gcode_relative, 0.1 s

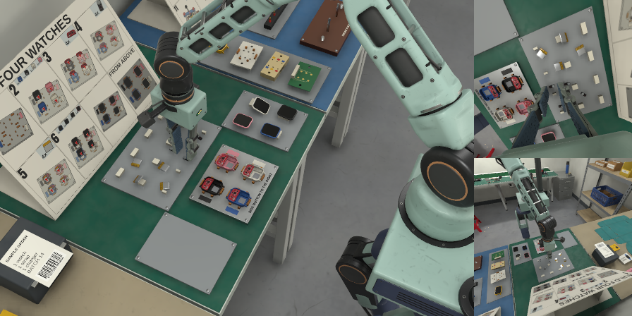R 562 -8 47, 0 0 -100, 99 -10 0, 24. Base. Camera 114 636 1114, 26 -51 -82, -90 -44 0

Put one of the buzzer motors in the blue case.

G91 G1 X0.2 Y0.5 Z-0.1 A0.0 B0.2 C0.7 S24.2
